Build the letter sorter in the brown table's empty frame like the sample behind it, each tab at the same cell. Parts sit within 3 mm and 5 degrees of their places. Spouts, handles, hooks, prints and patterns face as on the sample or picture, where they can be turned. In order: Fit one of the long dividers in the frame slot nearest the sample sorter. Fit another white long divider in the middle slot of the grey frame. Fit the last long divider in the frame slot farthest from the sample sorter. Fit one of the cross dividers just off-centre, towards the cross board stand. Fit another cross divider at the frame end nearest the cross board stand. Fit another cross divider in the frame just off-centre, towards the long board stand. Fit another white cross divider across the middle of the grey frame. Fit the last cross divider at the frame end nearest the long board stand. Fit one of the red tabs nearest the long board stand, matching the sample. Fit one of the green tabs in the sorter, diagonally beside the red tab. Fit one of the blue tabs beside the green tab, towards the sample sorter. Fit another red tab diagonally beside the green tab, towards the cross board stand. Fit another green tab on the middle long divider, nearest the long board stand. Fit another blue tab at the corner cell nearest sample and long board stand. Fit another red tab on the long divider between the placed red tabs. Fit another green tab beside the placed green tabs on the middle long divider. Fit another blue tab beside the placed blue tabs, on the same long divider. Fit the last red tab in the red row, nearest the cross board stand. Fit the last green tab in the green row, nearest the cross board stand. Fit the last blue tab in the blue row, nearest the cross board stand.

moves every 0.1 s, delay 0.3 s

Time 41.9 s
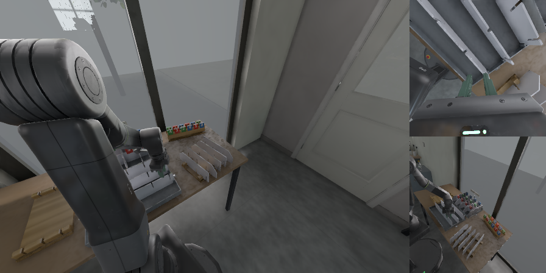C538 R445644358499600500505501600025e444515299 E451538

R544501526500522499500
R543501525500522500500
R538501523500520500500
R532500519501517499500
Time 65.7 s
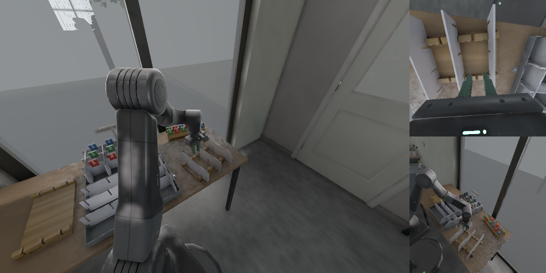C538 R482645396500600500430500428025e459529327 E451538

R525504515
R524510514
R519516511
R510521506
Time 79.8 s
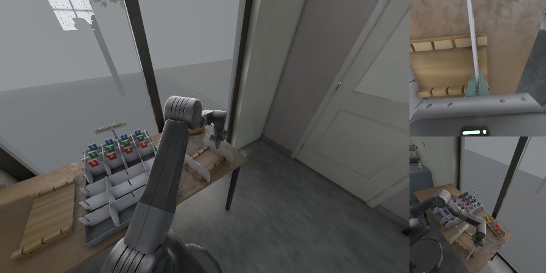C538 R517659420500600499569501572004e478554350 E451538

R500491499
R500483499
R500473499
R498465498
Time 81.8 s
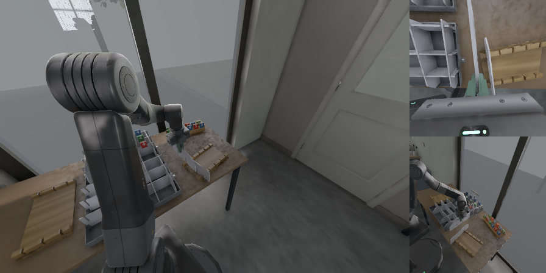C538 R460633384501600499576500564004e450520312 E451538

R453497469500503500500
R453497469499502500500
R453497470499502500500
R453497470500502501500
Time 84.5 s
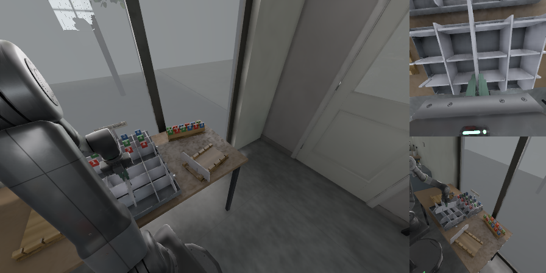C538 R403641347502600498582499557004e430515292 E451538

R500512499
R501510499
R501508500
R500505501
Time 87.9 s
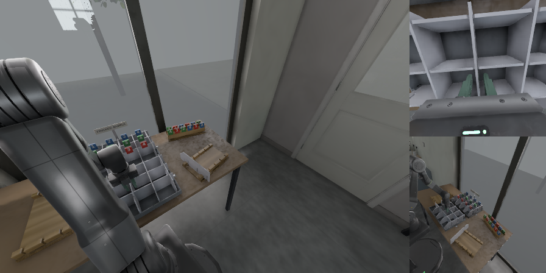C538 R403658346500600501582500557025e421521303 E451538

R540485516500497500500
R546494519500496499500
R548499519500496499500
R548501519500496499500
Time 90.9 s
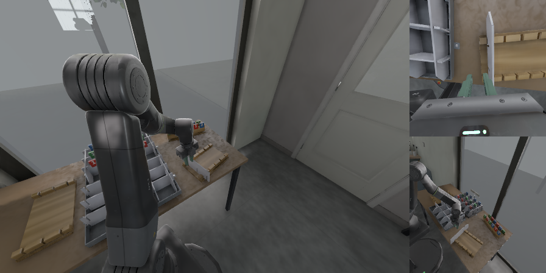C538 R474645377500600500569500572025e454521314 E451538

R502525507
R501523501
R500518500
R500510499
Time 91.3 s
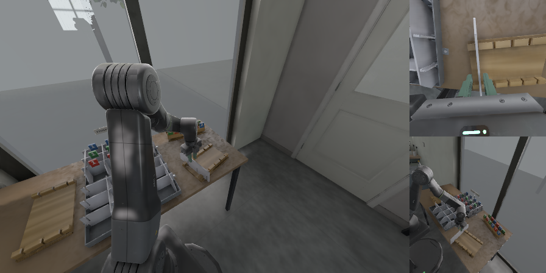C538 R478651385500600500569500572025e456526324 E451538

hold
hold
R500499499500500500475
hold
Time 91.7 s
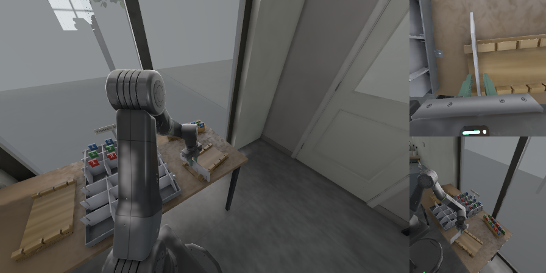C538 R478659386500600500569500572025e457530329 E451538

hold
hold
hold
hold
hold
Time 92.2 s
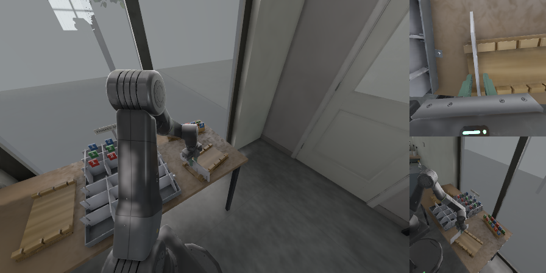C538 R478659386500600500569500572019e457530329 E451538

hold
R499492499
R499483499
R500473499
R498465498500499500500
R489459492500492500500
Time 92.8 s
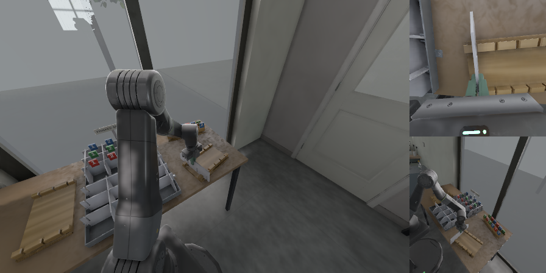C538 R478658386500600500569500572004e457529328 E451538

R477459486500484500500
R465469480500475500500
R458482475500469501500
R454491473500467501500
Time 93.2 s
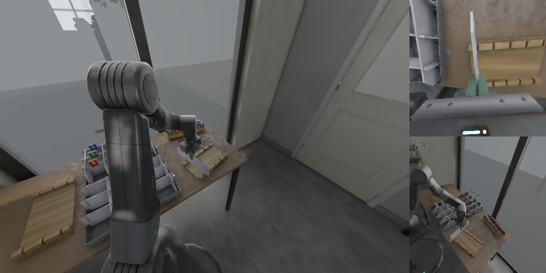C538 R476644385500600500566500575004e455523319 E451538

R454495473500466501500
R453497473500466500500
R453498472500466500500
R453498472499466501500
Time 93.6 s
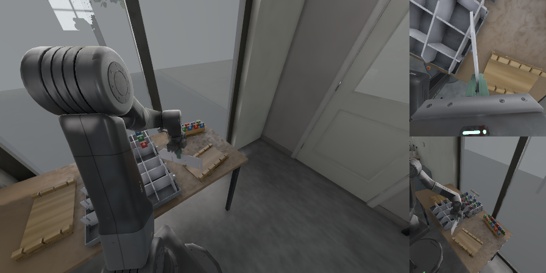C538 R459635375500600501528499596004e449517304 E451538

R454498473499466501500
R454498473500466501500
R453498472500466501500
R453497472499466501500
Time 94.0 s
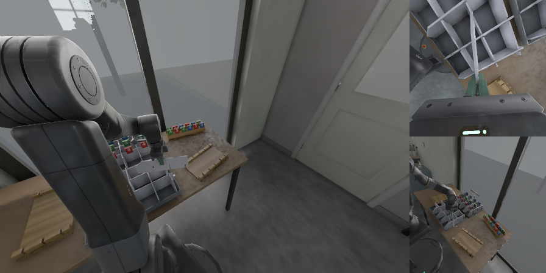C538 R439634364500600500477500597004e444514294 E451538

R453497473499466501500
R454498473499467501500
R454498473499467501500
R453498473500466500500
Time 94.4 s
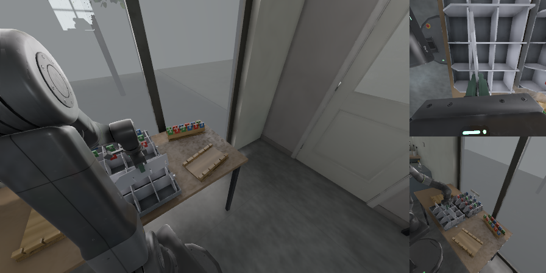C538 R419633352500600500431500573004e440512287 E451538

R453498473500466500500
R453498474499466501500
R454498474499466501500
R454499473499466500500
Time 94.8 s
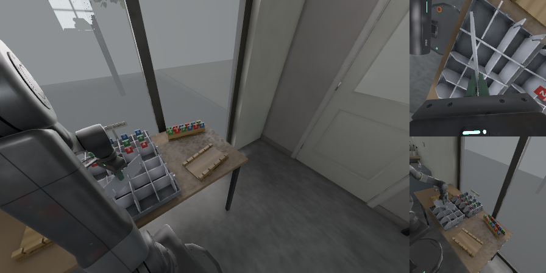C538 R399632340500600499404501530004e436512282 E451538

R454500474499467500500
R457505476499470501500
R464509480499474501500
R479512488499484500500
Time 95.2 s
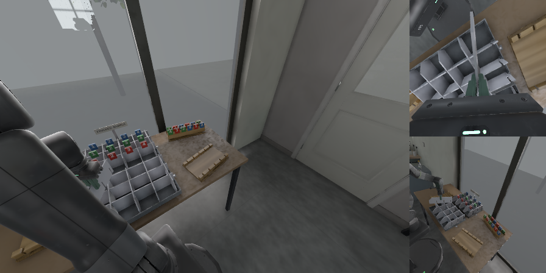C538 R379631329501600499402501478004e430513281 E451538

R492512496
R499507500500499501500
hold
hold
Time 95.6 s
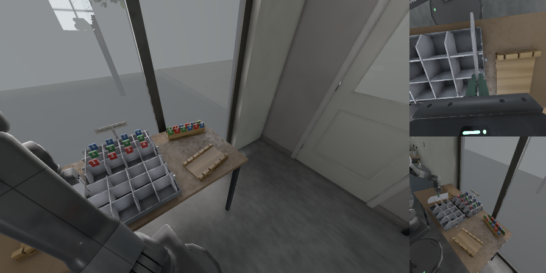C538 R365635320502600498417501444004e420516281 E451538

hold
hold
hold
R501500501
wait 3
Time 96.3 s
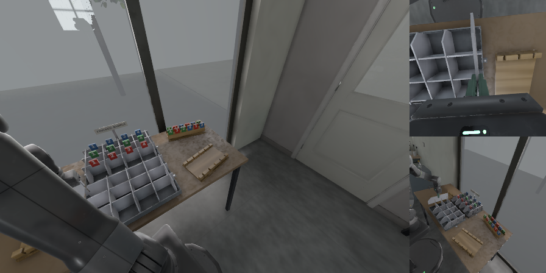C538 R364637320502600498418500443004e419516281 E451538

R501505501
R501510503500501500500
R500515503
R501518501
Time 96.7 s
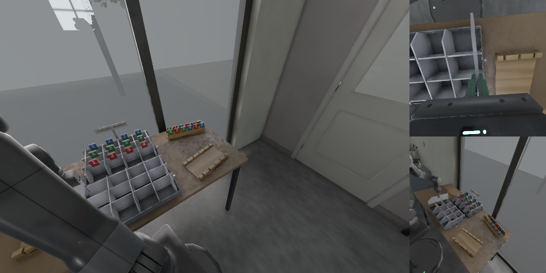C538 R364637320502600498418500443004e419516281 E451538

R501520499
R501519499
R501516500
R501512500
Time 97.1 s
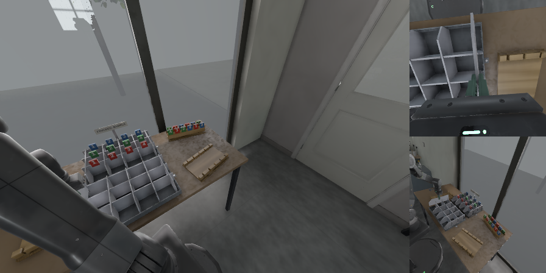C538 R364645321502600498417500444004e414518283 E451538

R501510500
R501509500
R500506501
R499503502
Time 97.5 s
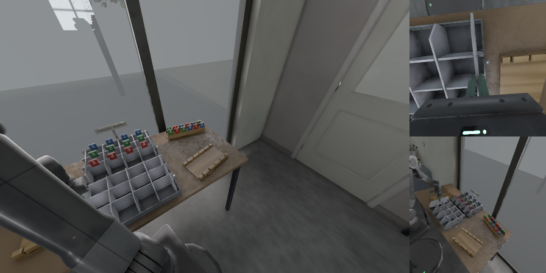C538 R364651321502600498417500444004e409521286 E451538

R499503502501500501500
R500505501502500502500
R500511500503500502500
R500516500503500502500
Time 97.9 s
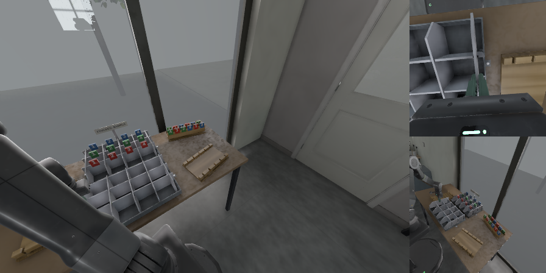C538 R364654321502600497417500444004e407522287 E451538

R500515500
R500510501
R500506501
hold
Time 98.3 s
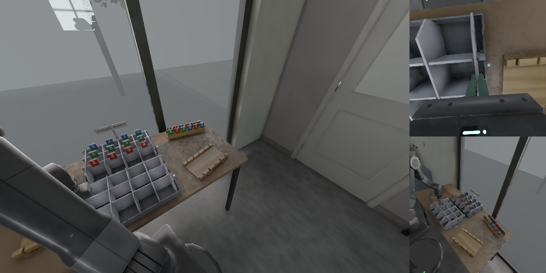C538 R364659321500600500417500444004e404523287 E451538

hold
R500500501500500500500
hold
hold
hold
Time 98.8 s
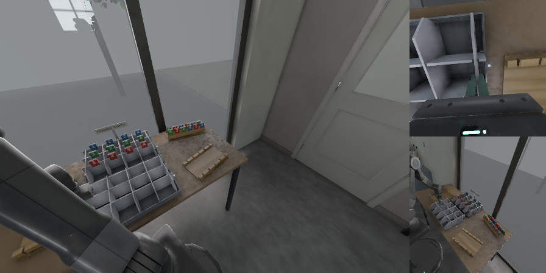C538 R364660321500600500417500444004e403524288 E451538

R501500500
hold
hold
hold
R501499500
hold
hold
hold
R501500500500500500527
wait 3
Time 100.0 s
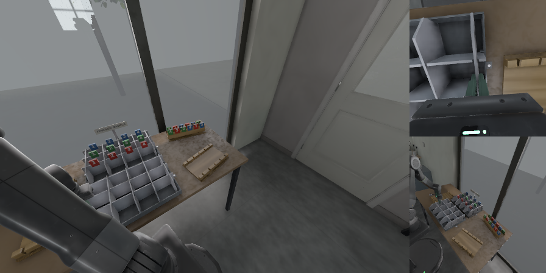C538 R365660321500600500417500444004e403524288 E451538

hold
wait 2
R500496500
R499491500
R500480500
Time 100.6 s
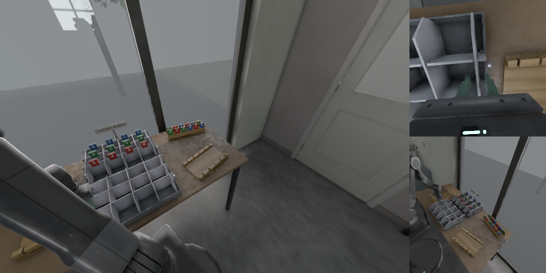C538 R365660321500600500417500444031e403524288 E451538

R501469500
R501471500
R501480499
R501490500
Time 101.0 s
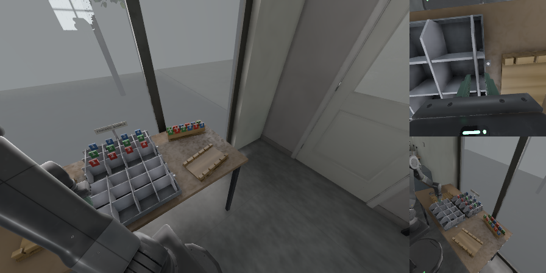C538 R364654321500600500417500444031e406522286 E451538

hold
hold
hold
B500498499
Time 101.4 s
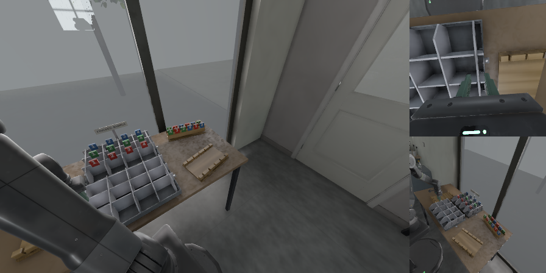C538 R364646321500600500417500444031e413519284 E451538

B500491496
B500481492
R502499501 B499470487
B499460483
B499451479
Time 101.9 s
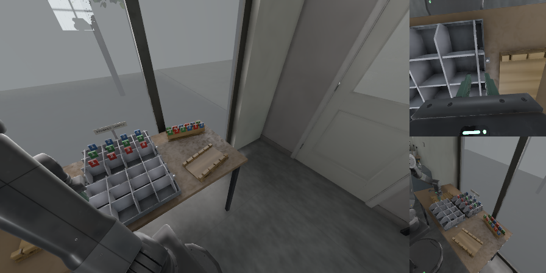C538 R365647322500600500417500444031e414519284 E451538

B499444476
B498439474
B498435472
B498434471
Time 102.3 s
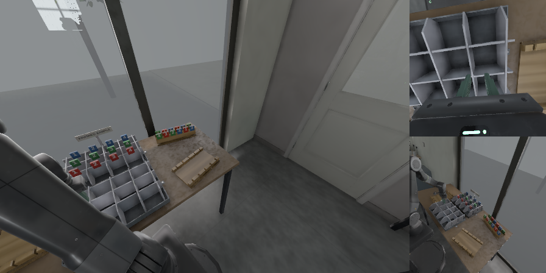C538 R365647322500600500417500444031e414519284 E451538

B498434471
B498435472
B498438473
B498444475
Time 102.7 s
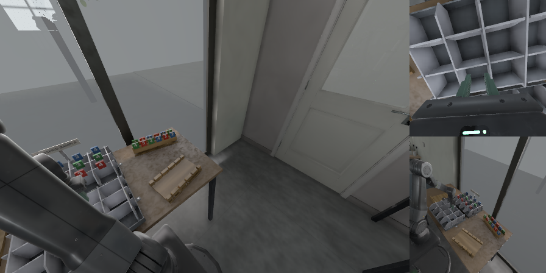C538 R364647321500600500417500444031e413519283 E451538

B498451479
B499459482
B500468486
B500478490
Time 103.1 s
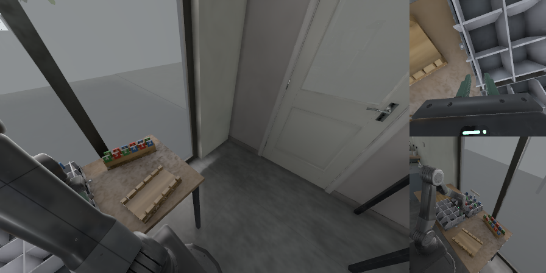C538 R364647321500600500417500444031e413519283 E451538

B500489496
hold
hold
hold
